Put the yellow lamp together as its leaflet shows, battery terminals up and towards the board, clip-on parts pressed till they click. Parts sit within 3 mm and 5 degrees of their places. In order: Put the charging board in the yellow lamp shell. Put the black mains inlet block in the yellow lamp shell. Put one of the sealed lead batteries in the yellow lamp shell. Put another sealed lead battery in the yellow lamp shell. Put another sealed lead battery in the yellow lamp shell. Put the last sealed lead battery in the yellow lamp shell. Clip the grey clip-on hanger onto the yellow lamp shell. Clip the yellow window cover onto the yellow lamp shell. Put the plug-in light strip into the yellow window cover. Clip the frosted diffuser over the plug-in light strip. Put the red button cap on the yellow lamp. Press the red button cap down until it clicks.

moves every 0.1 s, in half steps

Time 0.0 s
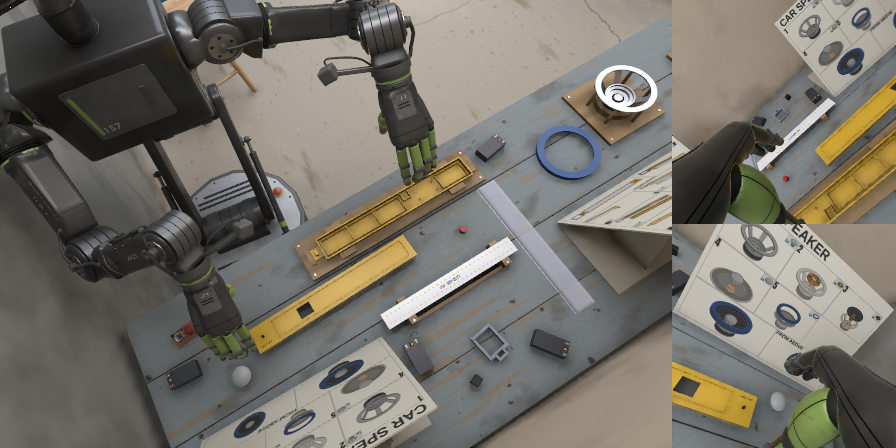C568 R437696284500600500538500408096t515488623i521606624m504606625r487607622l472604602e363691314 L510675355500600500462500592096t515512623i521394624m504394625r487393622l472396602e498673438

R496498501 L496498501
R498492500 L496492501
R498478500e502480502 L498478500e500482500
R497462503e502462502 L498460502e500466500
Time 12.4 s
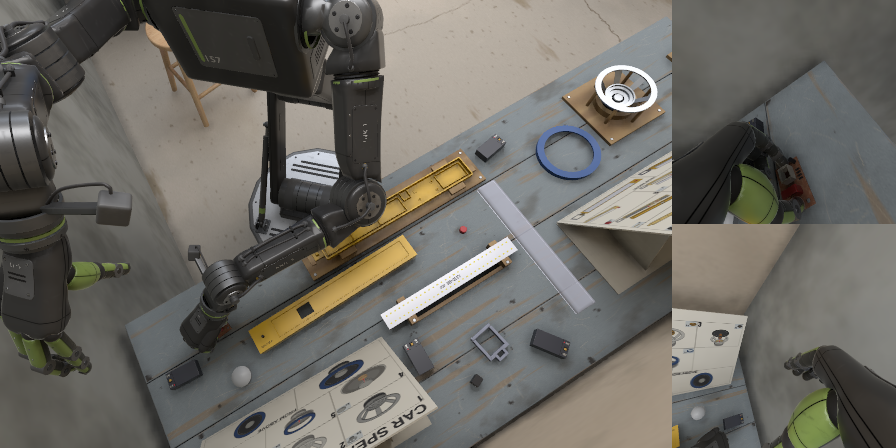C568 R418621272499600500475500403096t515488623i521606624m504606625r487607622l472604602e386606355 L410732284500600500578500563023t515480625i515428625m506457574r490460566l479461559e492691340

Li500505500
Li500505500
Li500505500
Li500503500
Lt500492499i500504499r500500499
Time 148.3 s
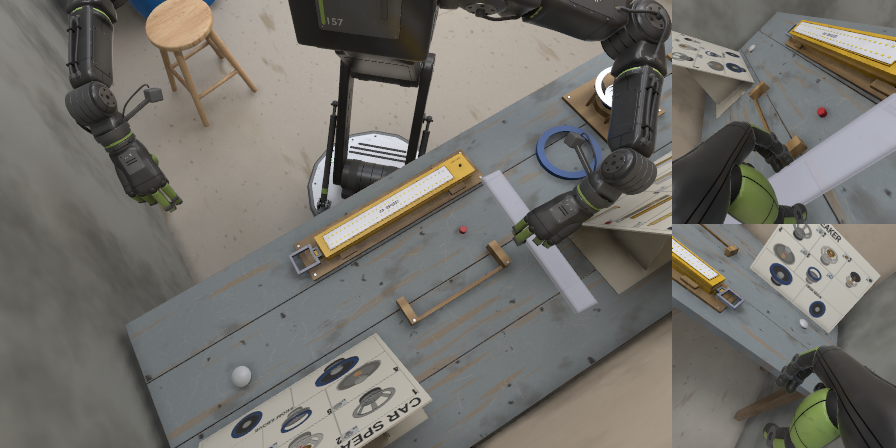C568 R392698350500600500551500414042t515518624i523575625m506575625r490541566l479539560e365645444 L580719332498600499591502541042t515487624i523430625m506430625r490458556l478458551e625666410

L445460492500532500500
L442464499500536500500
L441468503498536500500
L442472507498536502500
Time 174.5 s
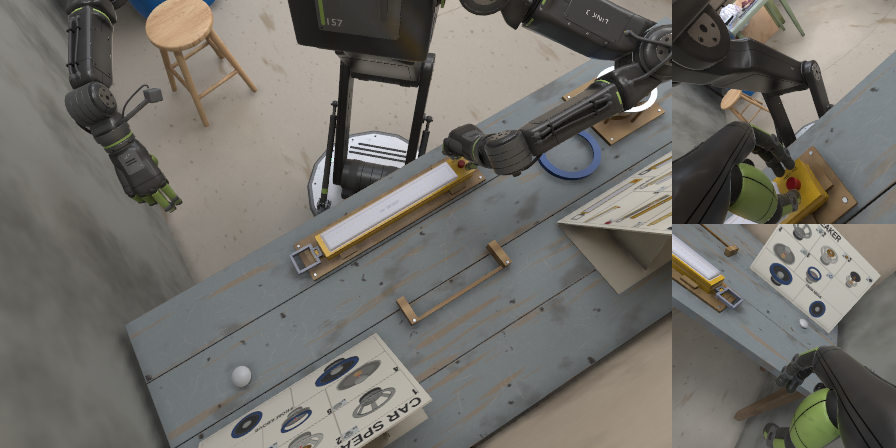C568 R392698350500600500551500414042t515518624i523575625m506575625r490541566l479539560e365645444 L551718377500600500539500408021t515471624i523435625m506435626r490458564l479461559e621657387

L492494518r500501501
L491498523
L491500523r500501501
L495502515
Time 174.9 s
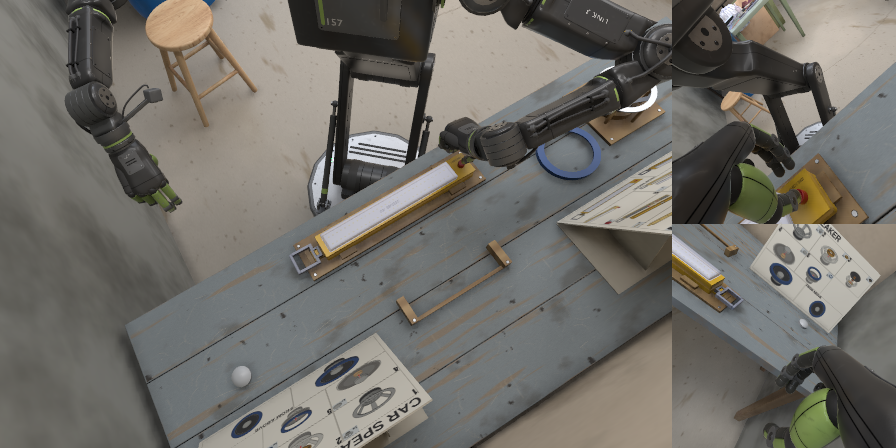C568 R392698350500600500551500414042t515518624i523575625m506575625r490541566l479539560e365645444 L549717381500600500539500408021t515471624i523435625m506435626r490459565l478461559e621657387

L499506506
L502510502
L502512502
L500514502
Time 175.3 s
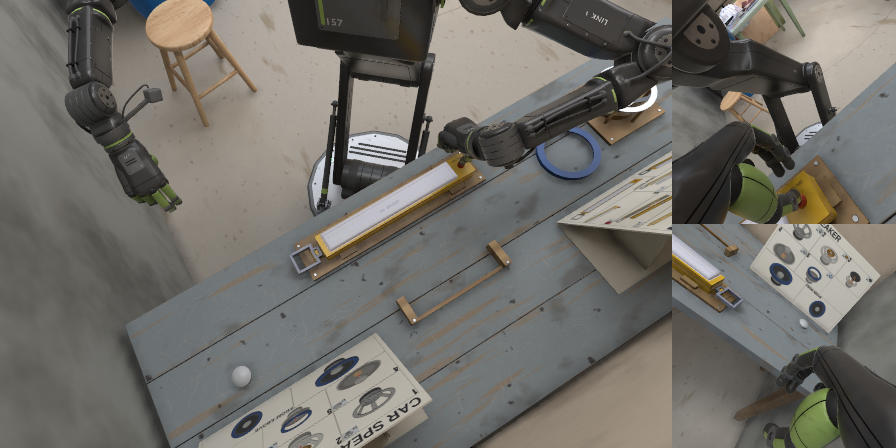C568 R392698350500600500551500414042t515518624i523575625m506575625r490541566l479539560e365645444 L549719381500600500539500408021t515471624i523435625m506435626r490460566l478461559e621658388

L500518502
L500522502
L500524502
hold
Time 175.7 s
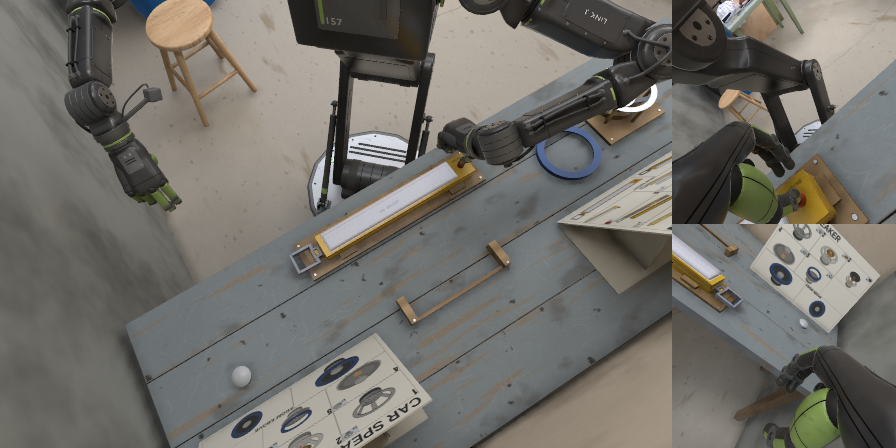C568 R391698350500600500551500414042t515518624i523575625m506575625r490541566l479539560e365645444 L549720381500600498539498408021t515471624i523435625m506435626r490460566l478461559e621658388

L502524502
L502524502504502501500
Lt499501502
hold
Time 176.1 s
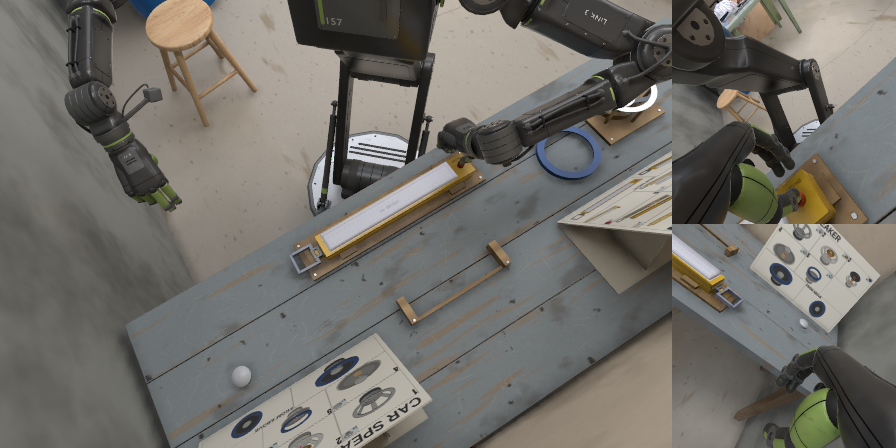C568 R391698350500600500551500414042t515518624i523575625m506575625r490541566l479539560e365645444 L549720381501600498538497408020t515470623i523435625m506435626r490460566l478461559e621658388

hold
L500528502
Lt499502501
L502530502
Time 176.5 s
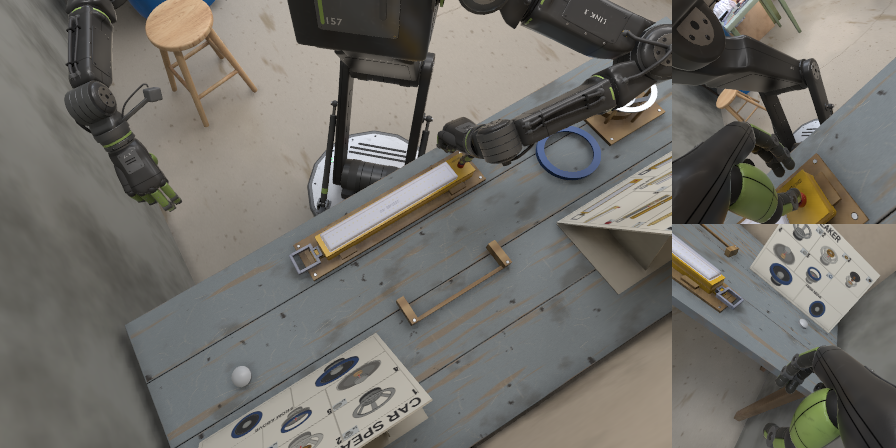C568 R391698350501600500551500414042t515518624i523575625m506575625r490541566l479539560e365645444 L549719381501600497538497408020t515470624i523435625m506435626r490460566l478461559e621658388

L502528502
L502500498500500500500t499502501
L502500498
hold
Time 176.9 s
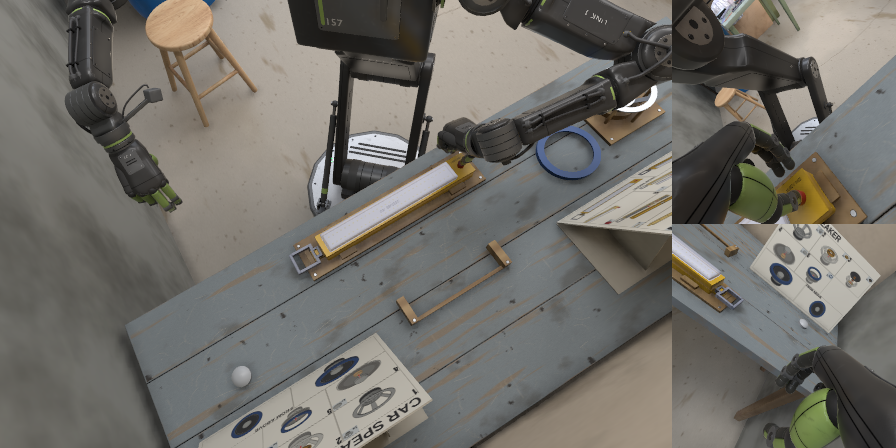C568 R392698350500600500551500414042t515518624i523575625m506575625r490541566l479539560e365645444 L549719381501600496538496408022t514472625i523435625m506435626r490460566l478461559e621658388

hold
Lt501500500
hold
L502496502t501499499
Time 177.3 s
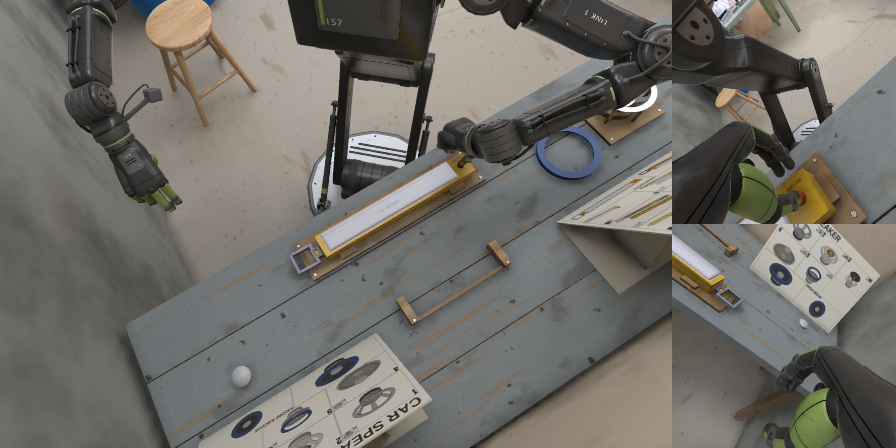C568 R392698350500600500551500414042t515518624i523575625m506575625r490541566l479539560e365645444 L549719381501600497538496408022t515473625i523435625m506435626r490460566l478461559e621658388

L502488502
L500476502
L500466502t500504500i500496500m500496500
L505458503t500515500i500485500m500484499
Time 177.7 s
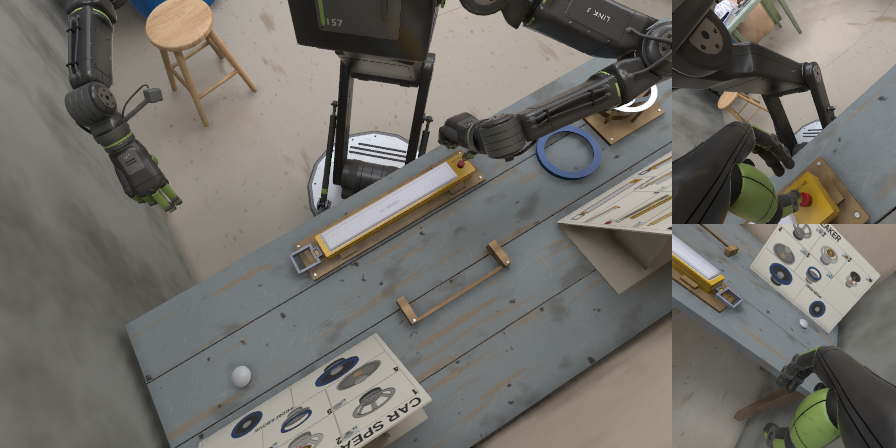C568 R392698350500600500551500414042t515518624i523575625m506575625r490541566l479539560e365645444 L550714381501600497538497408026t515474624i523433625m506433626r490460566l478461559e622656388

L511456502
L519446502502500502500t500510500i500490500m500490500
L525434502
L533424503502500502500
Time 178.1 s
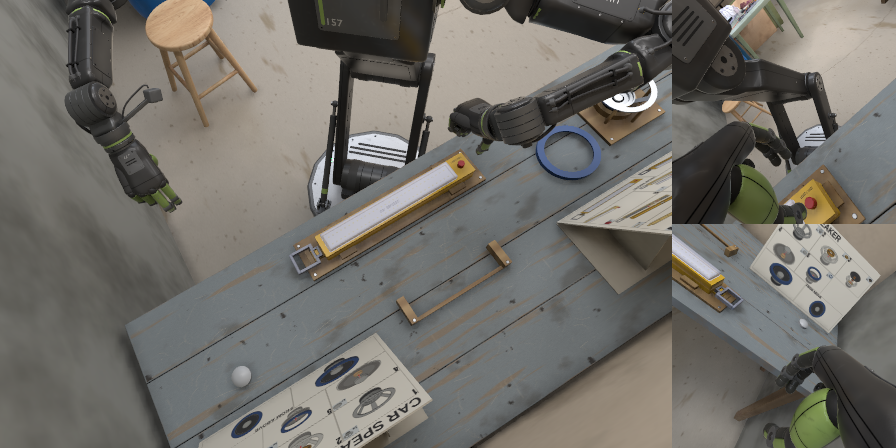C568 R392698350500600500551500414042t515518624i523575625m506575625r490541566l479539560e365645444 L554701381500600498538498408052t515486624i524420625m506419625r490460566l478461560e624647390

L540420503
L542424503502500502500
L538436504
L536454504502500502500
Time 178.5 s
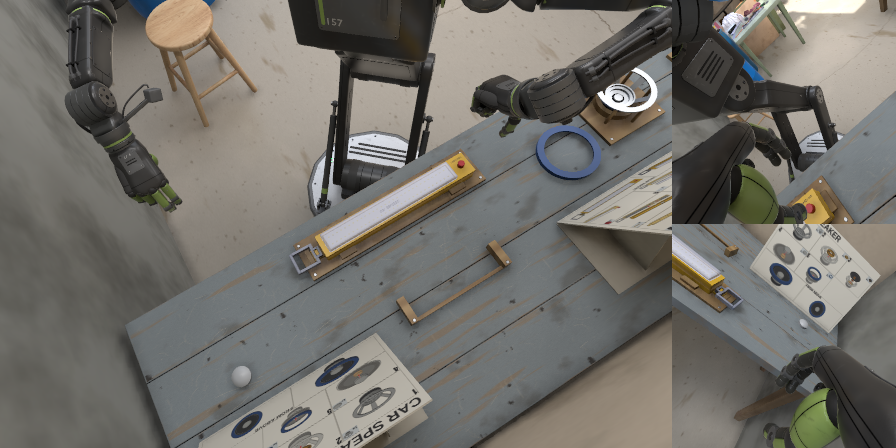C568 R392698350500600500551500414042t515518624i523575625m506575625r490541566l479539560e365645444 L562686382500600499538500408052t515487624i524420625m506419625r490460566l478461560e627632399

L530470504
L519482502502500500500
hold
hold
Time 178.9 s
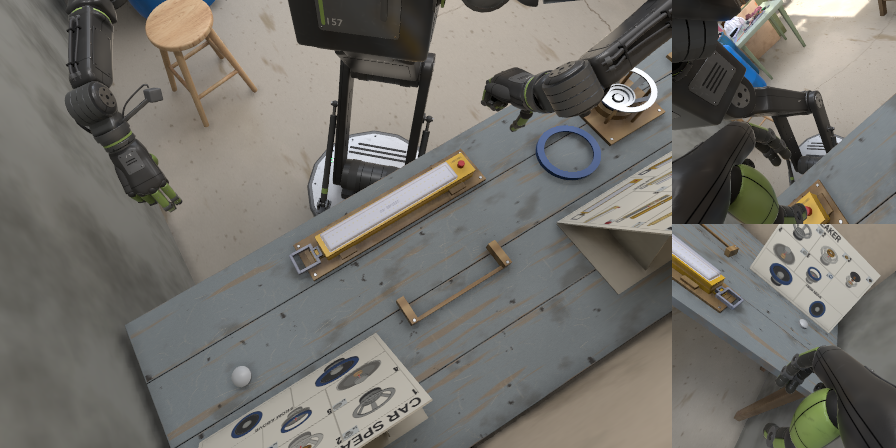C568 R392698350500600500551500414042t515518624i523575625m506575625r490541566l479539560e365645444 L565684382499600501538501408052t515487624i524420625m506419625r490460566l478461560e628626403

hold
hold
hold
L500500502
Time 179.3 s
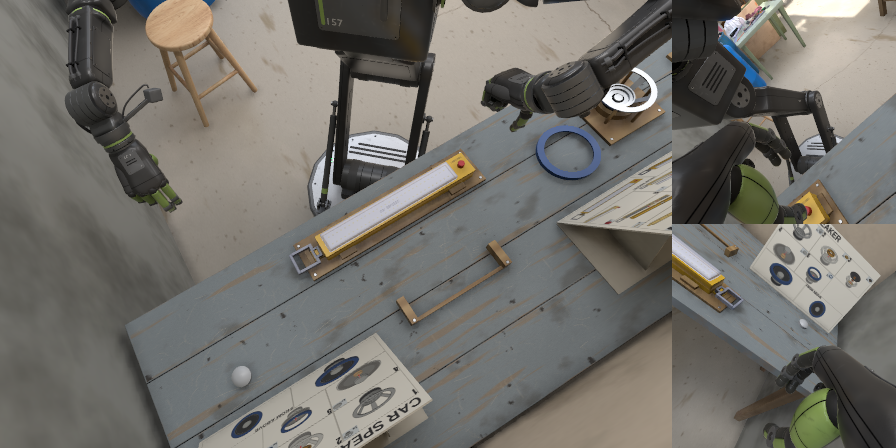C568 R392698350500600500551500414042t515518624i523575625m506575625r490541566l479539560e365645444 L565684382500600501538501408052t515487624i524420625m506419625r490460566l478461560e628626403

hold
hold
hold
hold
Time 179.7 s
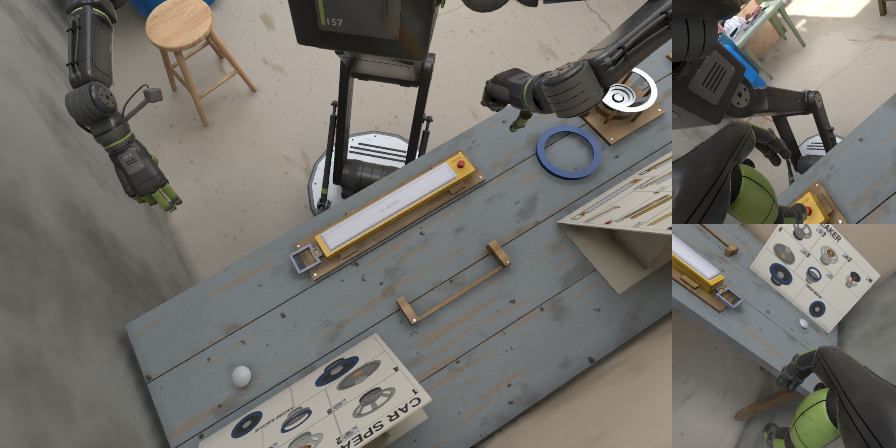C568 R392698350500600500551500414042t515518624i523575625m506575625r490541566l479539560e365645444 L565684382500600501538501408052t515487624i524420625m506419625r490460566l478461560e628626403

done
